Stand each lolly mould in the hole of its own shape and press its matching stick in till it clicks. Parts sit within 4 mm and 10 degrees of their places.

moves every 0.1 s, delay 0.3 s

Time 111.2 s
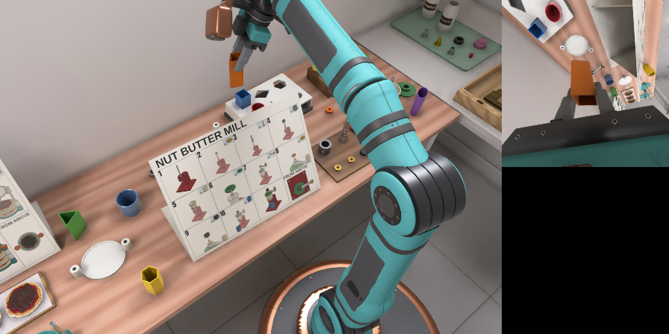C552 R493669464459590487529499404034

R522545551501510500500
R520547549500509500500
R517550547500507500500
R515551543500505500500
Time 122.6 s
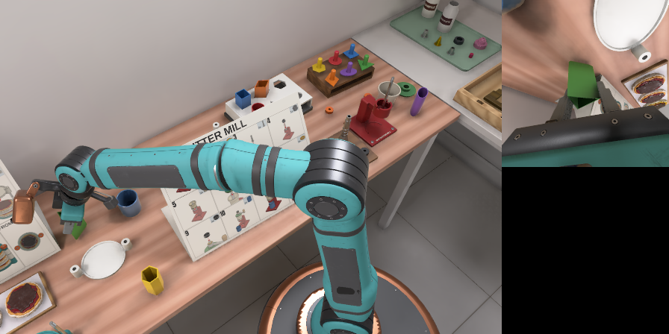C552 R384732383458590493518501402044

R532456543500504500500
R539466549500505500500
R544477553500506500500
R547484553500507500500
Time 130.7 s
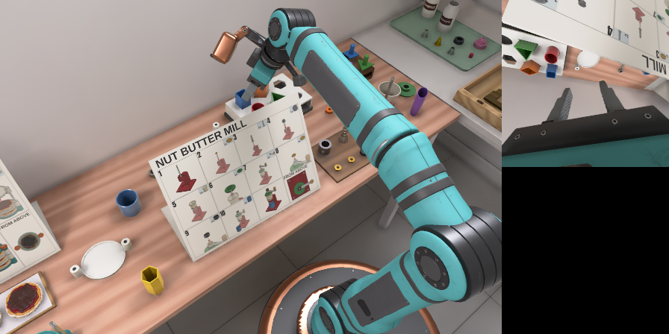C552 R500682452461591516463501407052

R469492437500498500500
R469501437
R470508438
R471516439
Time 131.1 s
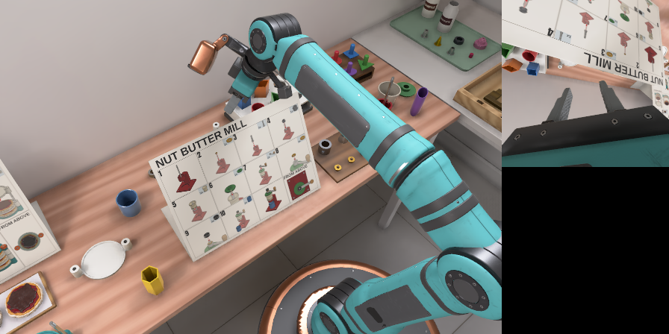C552 R490674432461591516464501407052

R472521439499499501500
R472527440
R473531442
R474534444499499500500
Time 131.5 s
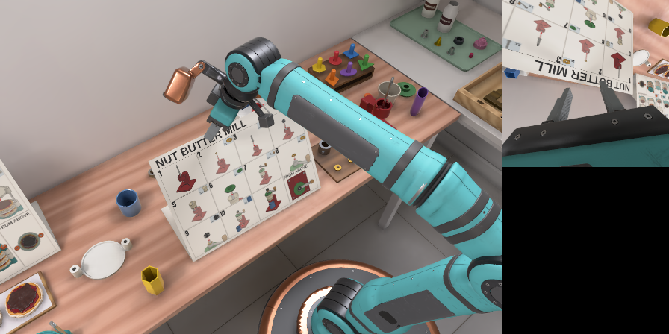C552 R480676411461591516465501406052

R474537445
R475538445499498500500
R475539445
R475539446
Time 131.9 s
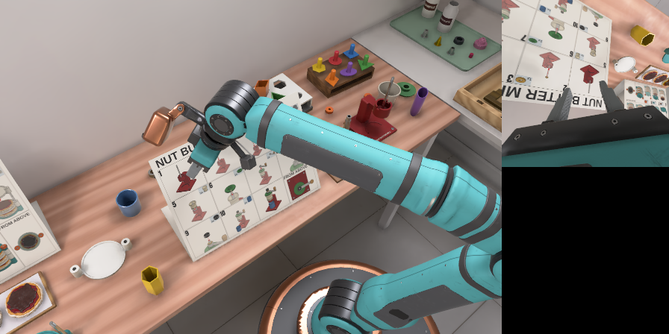C552 R471685391461591515465501406052

R475540446499499500500
R475540446
R475539446
R477536449
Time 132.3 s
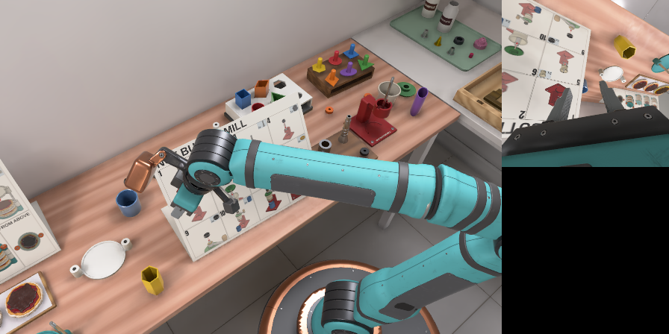C552 R462698373461591515467501406052

R479533454
R483527464
R487522474
R491516486
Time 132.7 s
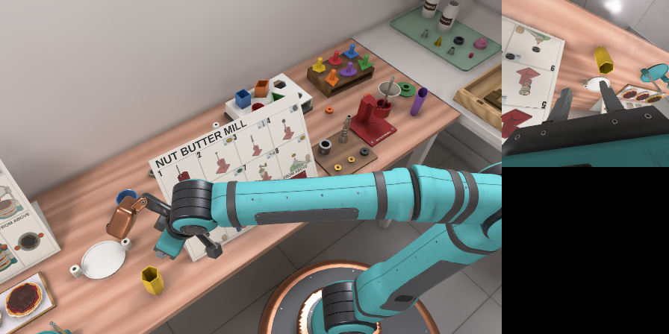C552 R454711355461591514467501406052

R493514495
R495511500
R496509501
hold
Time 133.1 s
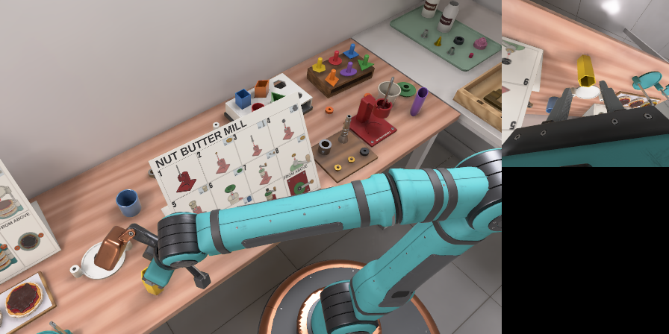C552 R449719345461591514467500406052

R500502500
hold
hold
hold
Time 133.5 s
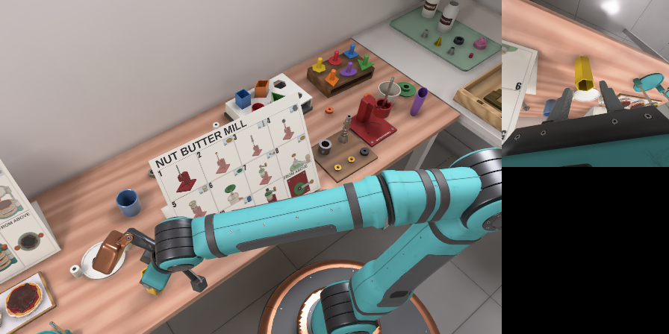C552 R447723345461591514467500405052

hold
R502499501
hold
hold
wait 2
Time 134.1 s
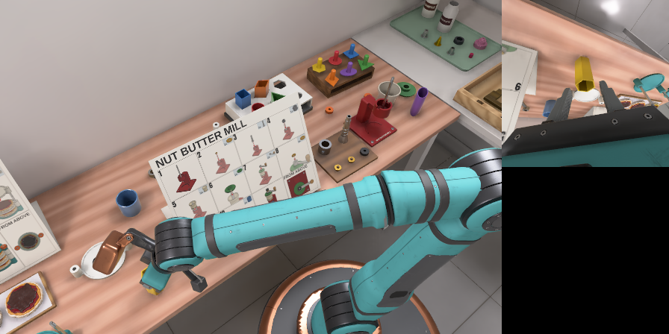C552 R447723345461591514467500405052

R498508501500499500500
R494517503
R491524504
R490524504
R492519502
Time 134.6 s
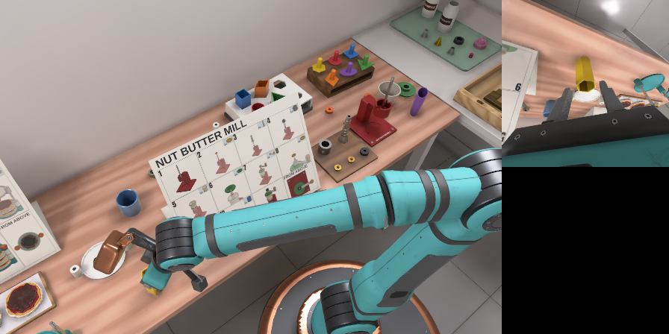C552 R447724345461591513468500405052

R495515502
R497508501
R499504501
hold
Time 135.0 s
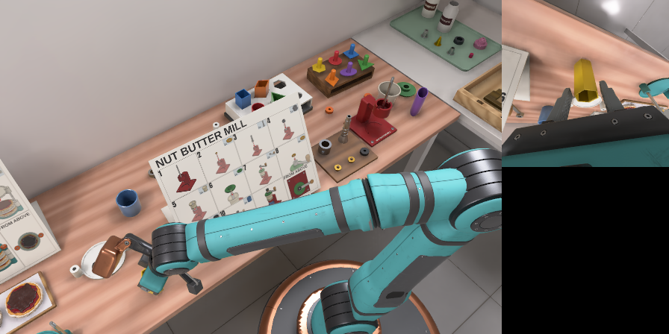C552 R444732347461591513468500405052

hold
R501499499500500500484
hold
hold
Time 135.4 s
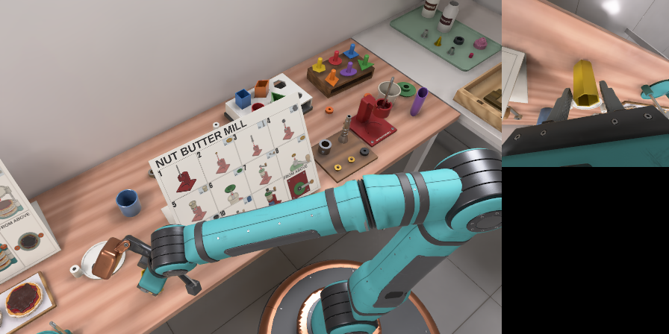C552 R443734347461591513468500405052

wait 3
R501491500
R501482501
R504467503
R508457507
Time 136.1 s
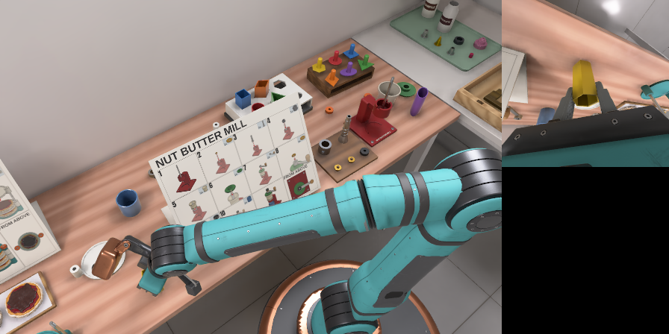C552 R443734347461591513468500405038

R514447515
R519442523
R524441530
R528444534
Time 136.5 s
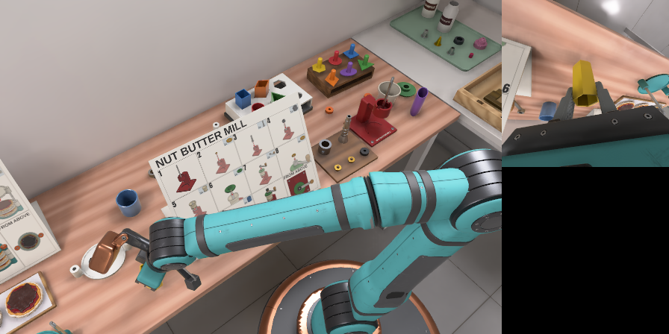C552 R444726348461591513468500405038

R530447537
R531449540
R531452541501501500500
R532454543
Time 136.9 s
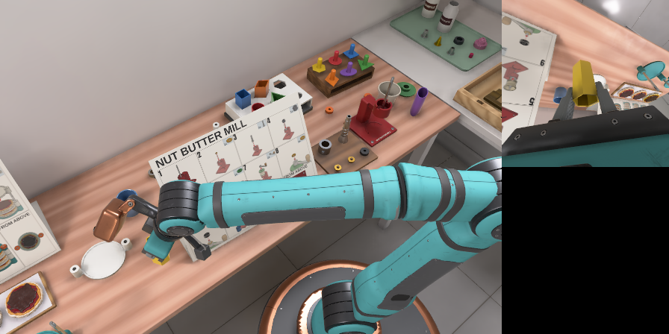C552 R451707357461591513468500405038

R532456545
R533458547
R533459549500501500500
R533462550
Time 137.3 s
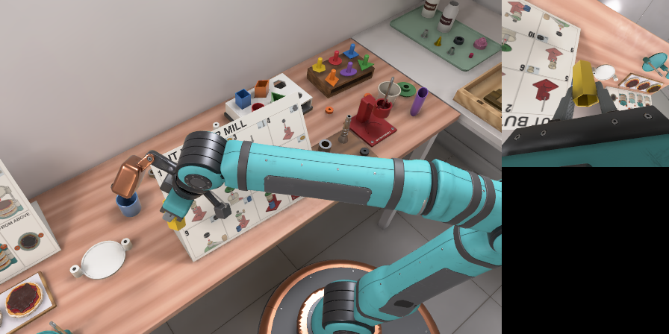C552 R461690371461591513468500405038

R533465552
R534467553501501499500
R533470556
R533473557
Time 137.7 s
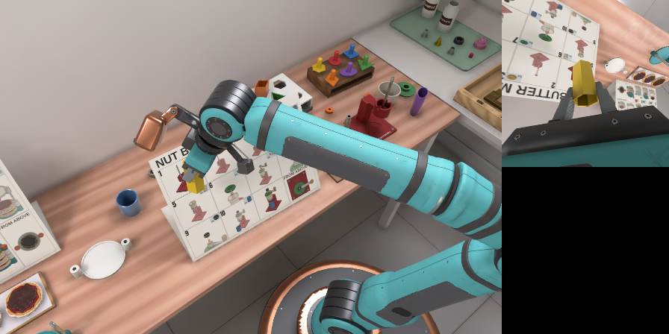C552 R472677387460591513467499405038

R532478560501502500500
R532481561
R532486562
R532490563
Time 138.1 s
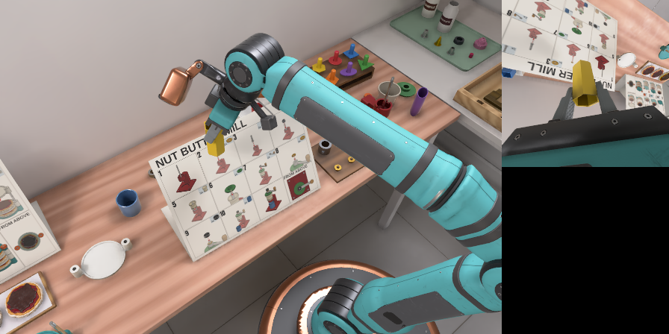C552 R483666406461591513467499406038

R531496565
R530501565501501499500
R528506566
R527511565
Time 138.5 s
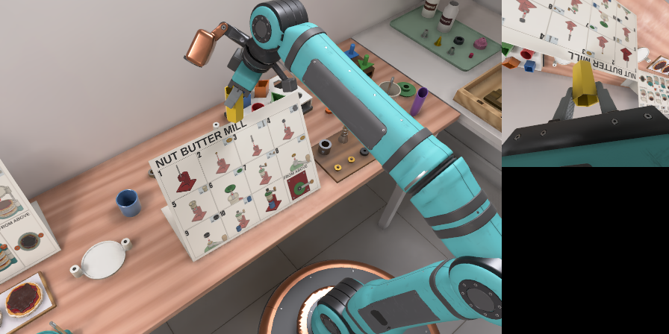C552 R493660426460591514466499406038

R526516565500501499500
R525522564
R523527563
R521530561501501500500
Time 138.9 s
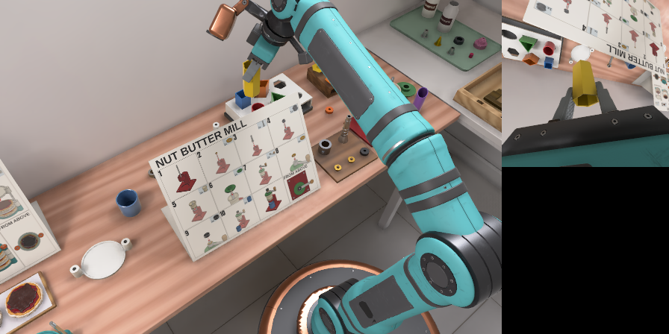C552 R502661448461591514465500406038

R520534559501502500500
R519536557
R518539555
R518541553
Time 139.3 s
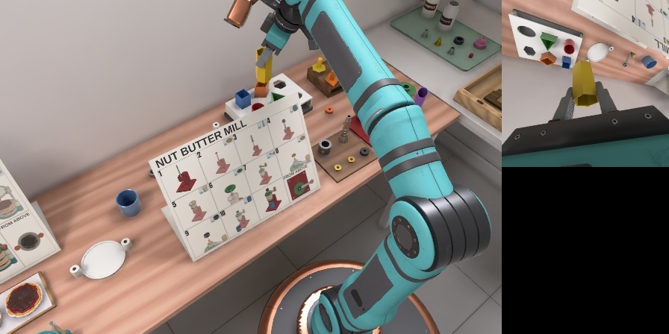C552 R510670470461591514465500406038

R517543552
R516544550
R515546549500501499500
R514546547
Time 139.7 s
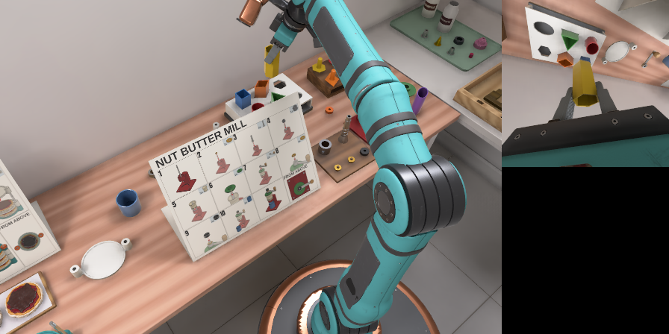C552 R516683489461591515464500407038

R513545544
R511541539
R509533530
R506526520501500500500
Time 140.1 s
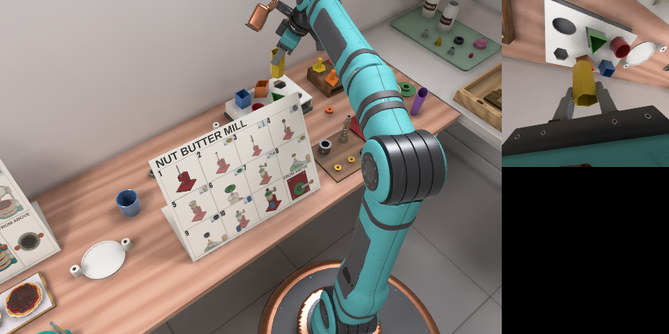C552 R521699507462591515463500407038

R504519510
R501515503
R500512500
R500509499
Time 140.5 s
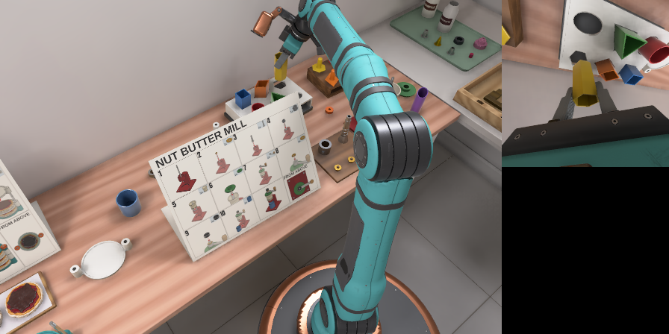C552 R524712519462591515463500407038

R500505498
hold
hold
R500498499
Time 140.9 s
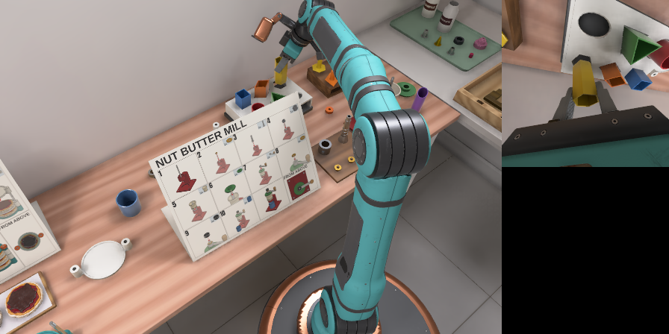C552 R524717520462591515463500407038

hold
hold
hold
R500498498
R499498498
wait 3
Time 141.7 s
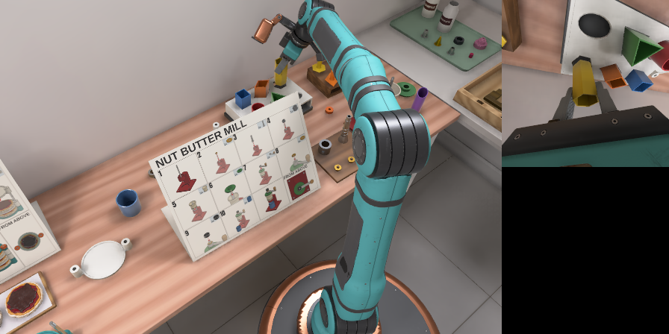C552 R525717520462591515463500407038

R500504499
R500510499500501500500
R500517499
R500520499
R500522498
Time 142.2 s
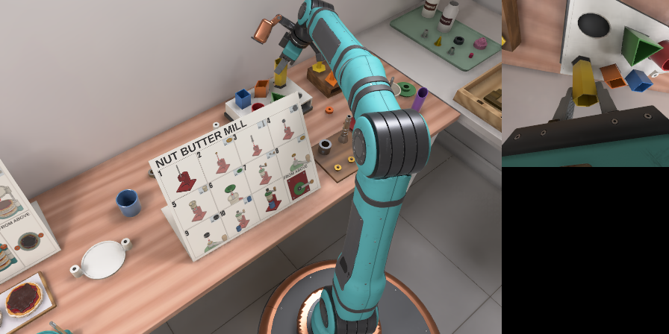C552 R524718519462591515463500407038

R500522498
R500518498
R500513498
R500506498
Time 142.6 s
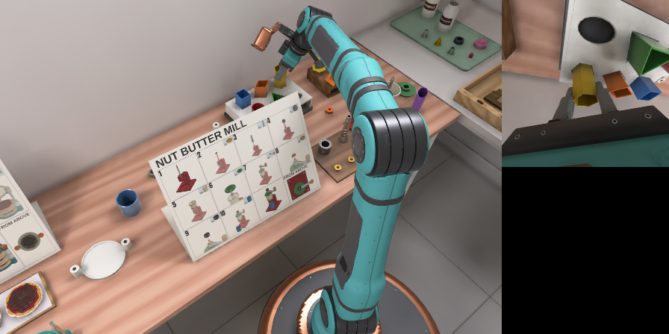C552 R524725520462591516462500407038

hold
hold
hold
R500499499500500500510
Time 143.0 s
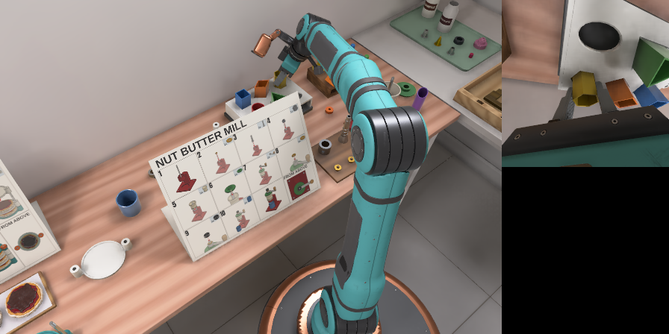C552 R524730520462591516462500407038

hold
hold
hold
R500497498
R500490498
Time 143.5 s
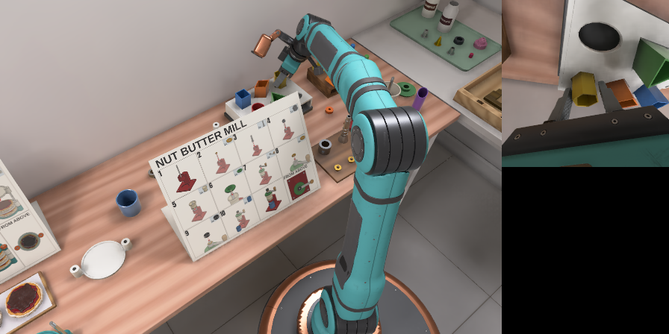C552 R524730520462591516462500407048

R500482498
R500471499
R502463499
R514458497500502500500
R528458493500504500497
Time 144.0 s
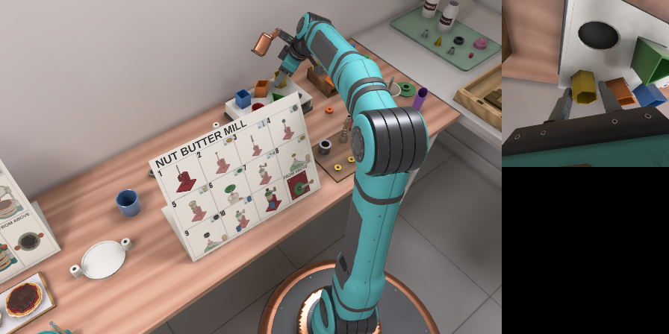C552 R524728519462591516462500407048

R544464490500511500500
R552472489500517500500
R553481488501522500500
R551487488501524500500
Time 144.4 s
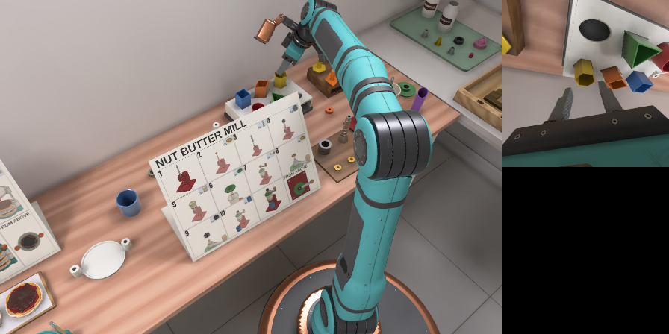C552 R528716519462591516460500408048

R549490488501525500500
R549492488500525500500
R549493488500525499500
R549494487500525499500
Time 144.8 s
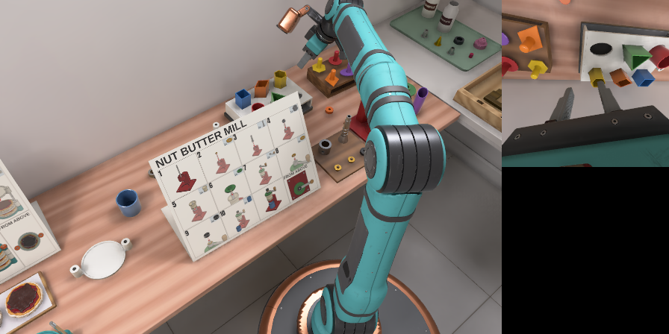C552 R545708516466591525441500419045

R549493487500525499500
R550494486500525500500
R550495486501525500500
R550497486501525499500
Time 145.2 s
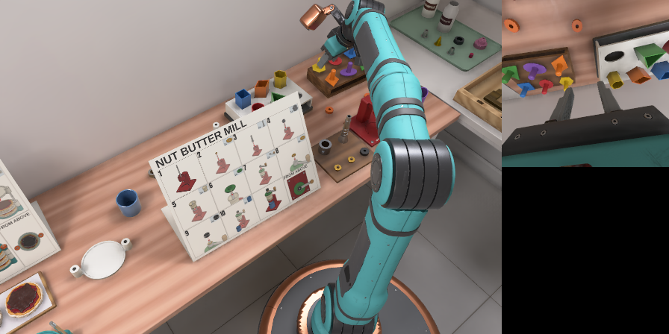C552 R562706512475591533420500440045

R550498486501525499500
R550498486500525499500
R550499486500525499500
R550500486500525499500
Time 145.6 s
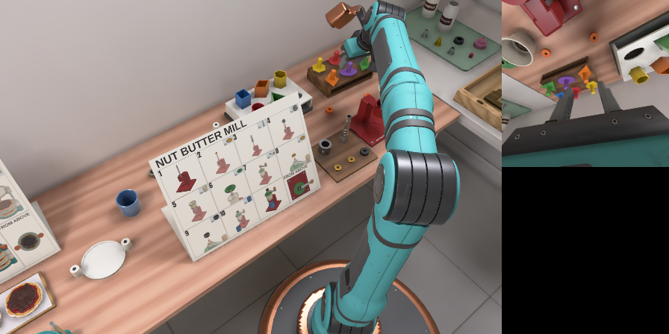C552 R579705508485591540406499465045

R549502486500525499500
R550504486500525499500
R550506487500525499500
R550508487500525499500
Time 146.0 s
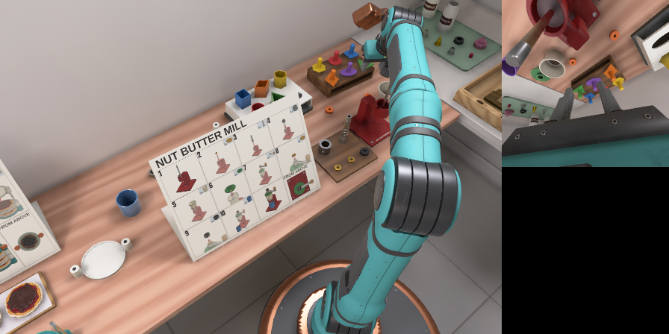C552 R596705504497591542400500494045

R551511488500525499500
R553515489500524499500
R553521491500519499500
R550526493500514499500
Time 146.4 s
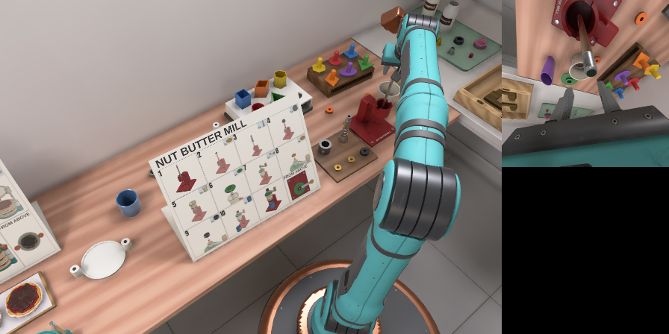C552 R613707500510591541403500523045

R540526496500508499500
R528524500
R516518502
R508515503
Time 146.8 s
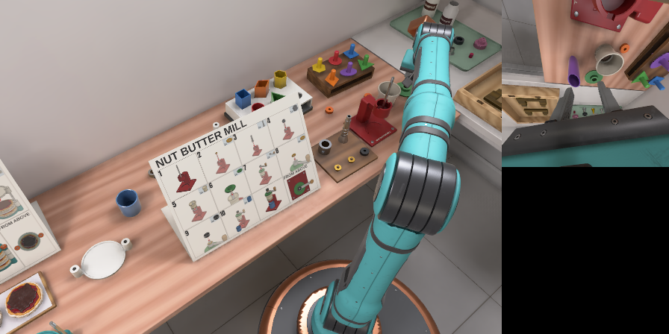C552 R630713497519591538411500546045

R504511503
R502509503
hold
hold
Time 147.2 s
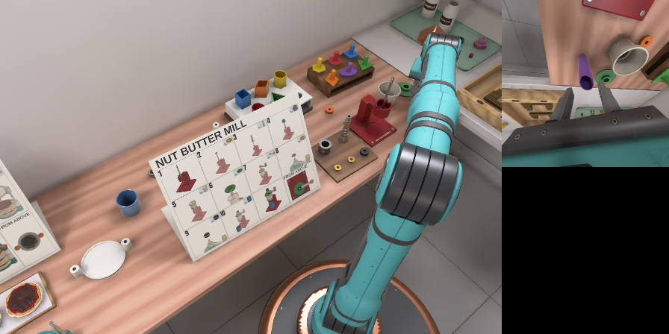C552 R638721498521591537413500549045

hold
hold
R502507503501500500500
R503515507
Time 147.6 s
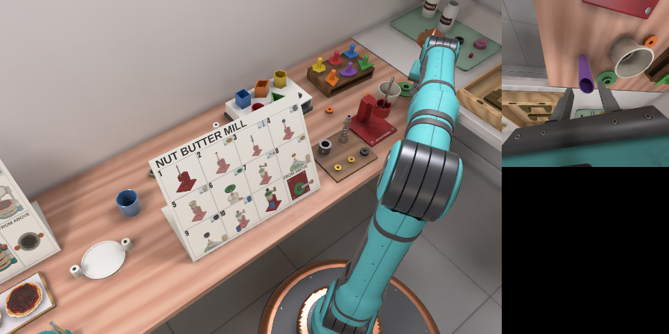C552 R638723499521591537413501549045

R505523510
R505523509
R505520507
R504514505
R502508502
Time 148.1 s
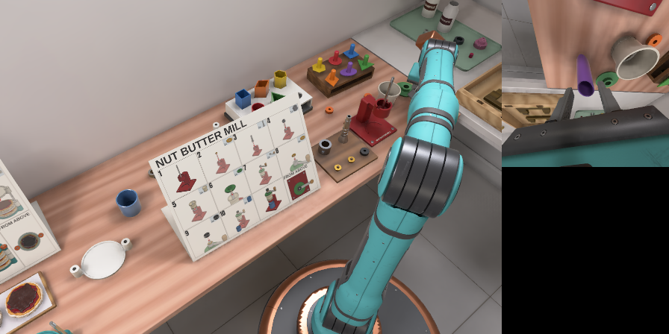C552 R639728501521590537413500549045

R501503501
hold
hold
R500499499500500501484
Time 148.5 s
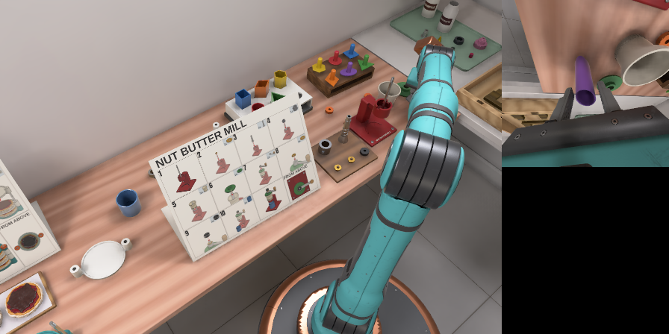C552 R641734503521590537413500549045

hold
hold
hold
hold
